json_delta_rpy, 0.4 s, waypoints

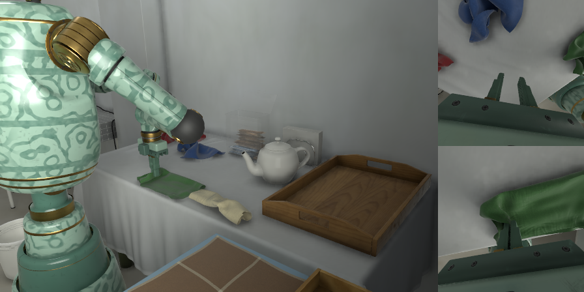R 327 -88 33, -1 0 -100, -1 -100 0, 2. L 471 93 115, 1 0 -100, -87 -49 -1, 31. Base. Camera -338 -1048 495, 68 66 -31, 68 -73 -5

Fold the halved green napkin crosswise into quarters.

{"right": {"position": {"x": -0.3, "y": 0.0, "z": -3.6}, "rotation": {"roll": 0.1, "pitch": -0.1, "yaw": 0.0}, "grip": 0.15}, "base": {"forward": 0.0, "left": 0.1, "turn_left": 0.0}}
